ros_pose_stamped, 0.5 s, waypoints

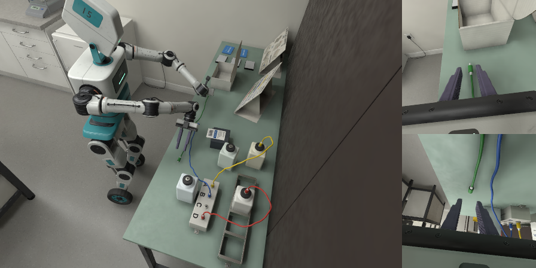R 504 -185 74, -15 -75 -64, 98 -19 -1, 36. L 615 381 65, 14 76 -64, 98 -18 0, 36. Base. Camera 665 -1038 1217, -4 65 -76, 99 11 5
right_pose: {position: {x: 0.5041, y: -0.1850, z: 0.0743}, orientation: {x: 0.698, y: 0.576, z: -0.330, w: 0.267}}
right_gripper: {position: 0.0361}
left_pose: {position: {x: 0.6146, y: 0.3812, z: 0.0651}, orientation: {x: -0.696, y: -0.579, z: -0.326, w: 0.274}}
left_gripper: {position: 0.0355}
base: {forward: 0.0000, left: 0.0000, turn_left: 0.000}

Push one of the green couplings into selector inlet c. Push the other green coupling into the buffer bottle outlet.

right_pose: {position: {x: 0.5000, y: -0.2169, z: 0.0194}, orientation: {x: 0.708, y: 0.567, z: -0.329, w: 0.264}}
left_pose: {position: {x: 0.6233, y: 0.4119, z: 0.0174}, orientation: {x: -0.700, y: -0.577, z: -0.325, w: 0.267}}
base: {forward: -0.0001, left: 0.0000, turn_left: 0.000}
